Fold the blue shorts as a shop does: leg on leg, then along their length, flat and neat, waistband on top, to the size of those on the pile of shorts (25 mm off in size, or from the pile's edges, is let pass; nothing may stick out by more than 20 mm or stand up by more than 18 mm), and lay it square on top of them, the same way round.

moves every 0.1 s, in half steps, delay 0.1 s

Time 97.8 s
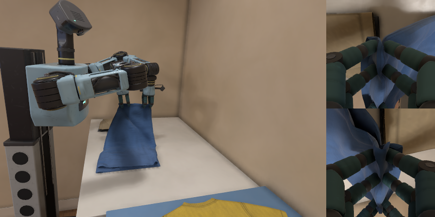C515 R453568519513595529475475594004t518490628i519509629m481508628r481493628e477519433 L483569527492597524525525406004t518510628i519491629m481491629r481509628e435509568

R488468531508500503500 L489468531508500501500
R488470531508500501500 L489470531508500501500i500527483
R488474529508500501500 L490474529508500503500
R490474527508500501500 L490476527508500503500
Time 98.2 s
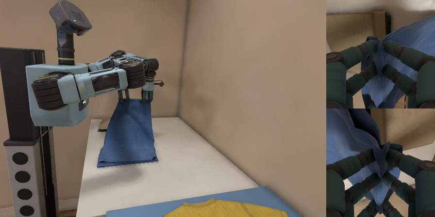C515 R452563525511594532476471593004t518490628i519509629m481508628r481493628e475517437 L481563533491596528525529408003t518510628i519491629m481491629r481509629e431508570

R490476525508500501500m500474484 L488478527
R490478525i500473483 L490478525506500501500
R489482523506500501500 L491480521506500501500
R492486513 L494486513
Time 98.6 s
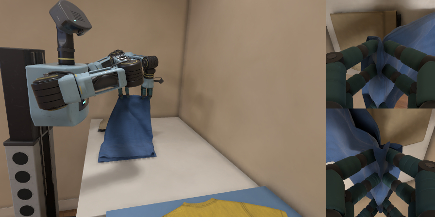C515 R450559530511593536476467591004t518490628i519510629m481508628r481493628e473517440 L480560538490595531525532409003t518510628i519491629m481491629r481509629e428508572

hold
R498496498
hold
hold
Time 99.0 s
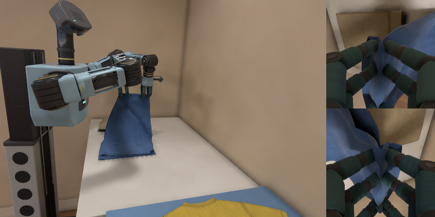C515 R450557532510592538476466591004t518490628i519510629m481508628r481493628e472516441 L479558540490594533524534409003t518510628i519491629m481491629r481509629e427507572

hold
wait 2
R499506492 L499506494
R500514488 L500516488
R503522482500498502500 L502522484
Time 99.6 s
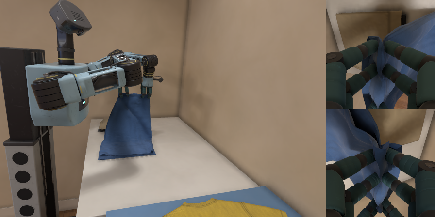C515 R450558532511592538476466591004t518490628i519510629m481508628r481493628e472516441 L479559540490594533524534409003t518510628i519491629m481491629r481509629e428507572

R503524480 L503526482e511498494
R503526478 L503526482500500498500
R503528478 L503528480
R503528478500498498500 L503528478
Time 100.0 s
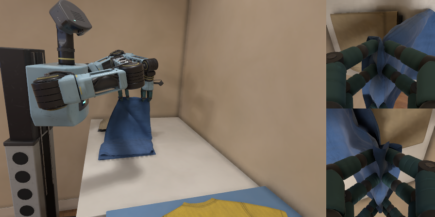C515 R450563529509592538475466591004t518490628i519510629m481508628r481493628e474519438 L480564537490594533525534409003t518510628i519491629m481491629r481509629e430507571

R503530476e515508478 L505530479
R506532475500498500500e516506476 L505532477
R506532473e516508476 L506532475500498498500
R506532471 L506532473
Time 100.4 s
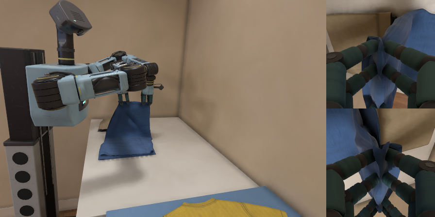C515 R451568525510592538474465590004t518490628i519510629m481508628r481493628e477520435 L481569533490594533525534409003t518510628i519491629m481491629r481509629e433509570

R507532469 L506532471502498500500
R507534469502498500500 L506532471
R507534467 L509534469502500500500
R507534467 L509534467502500498500
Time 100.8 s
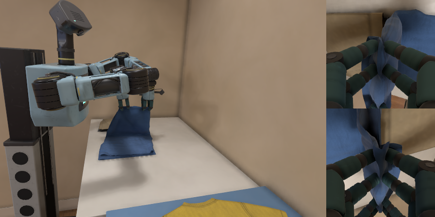C515 R453574520509592539474465590004t518490628i519510629m481508628r481493628e480522431 L482575529489594534526535410003t518510628i519491629m481491629r481509629e437510567

R507534465502500500500 L509534465
R507536463 L509534463502500498500
R509536463502500500500 L509534463502500500500
R510536461502498500500 L510534461504500501500
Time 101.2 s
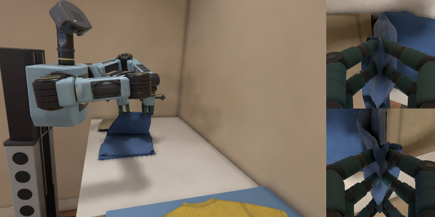C515 R455581515509591540474464589004t518490628i519510629m481508628r481493628e483525425 L484582523490593535526536411003t518510628i519491629m481491629r481509629e443512562

R510536461504498501500 L510534461
R508534461 L510534461
R510534461 L510534461502498498500
R510534461502500502500 L509534463
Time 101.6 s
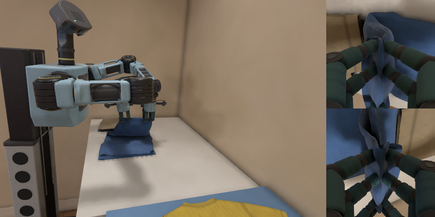C515 R457587508509590542473462588004t518490628i519510629m481508628r481493628e485529418 L486588516489593536526538411003t518510628i519491629m481491629r481509629e449514556

R510534461502500502500 L509532463502500500500
R510532461 L510532461502500500500e528512460
R508532461502500500500 L510532461
R507532463 L509532463502500500500
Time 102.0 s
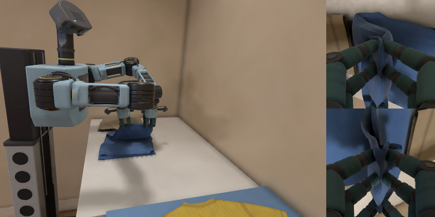C515 R459594501508590543473461588004t518490628i519510629m481508628r481493628e487532411 L488594510489592538527539412003t518510628i519491629m481491629r481509629e455517550

R507532463504498501500e504510460 L509530465502500500500m500528483e516514476
R509530465 L509528465
R509530465 L509528465504500501500
R509528465502500500500 L509526465
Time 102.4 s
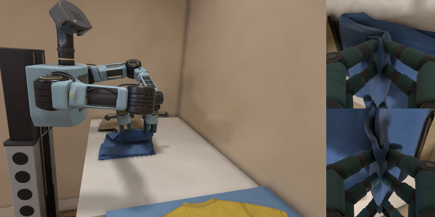C515 R461599495507589544473459587004t518490628i519510629m481508628r481493628e488534404 L490600504488591539527540413003t518510628i519491629m481491629r481509629e459520543

R509526465 L509526467
R507524467502500500500 L509524467502502498500
R507524469 L507524469
R506524471502500502500 L506522471
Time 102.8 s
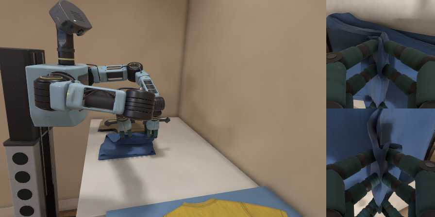C515 R462604489507589546473458587004t518490628i519510629m481508628r481493628e488537397 L492605498488591541526542413003t518510628i519491629m481491629r481508628e462524536

R506522471 L506522473502500500500
R506520473502500500500 L506520475
R506520475 L506518475
R503518476502500500500 L505516477
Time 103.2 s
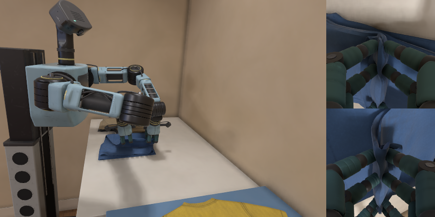C515 R464608484507588546473457586004t518490628i519510629m481508628r481493628e487539391 L493609493487590542526544414003t518510628i519491629m481491629r481508628e464527530

R503516478 L505514479
R502510484 L504510486
hold
hold
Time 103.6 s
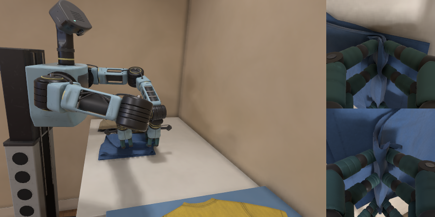C515 R465611481506588547474456586004t518490628i519510629m481508628r481493628e486540387 L494611489487590542526544414003t518510628i519491629m481491629r481508628e465530526

hold
R501500496 L499500496502500500500
R501502490502500500500 L501500490
R502502486 L502502486
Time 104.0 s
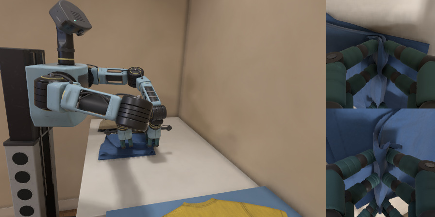C515 R465611481506588547474456586004t518490628i519510629m481508628r481493628e486540386 L494611489487590542526544414003t518510628i519491629m481491629r481508628e465530526

R502502484 L504502484502500500500
R505502482502500500500 L505502482
R505504480 L505502480502500500500
R505504480502500500500 L505504479
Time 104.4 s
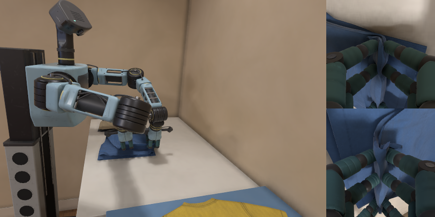C515 R466611478506587548474455585004t518490628i519510629m481508628r481493628e485540383 L495612487487589543526545415003t518510628i519491629m481491629r481508628e465531522

R505504479502500500500 L505504479504500501500
R505504479502500500500 L505504479
R505504477502500500500e492492475 L505504479
R505504477502500500500 L505504479502502498500
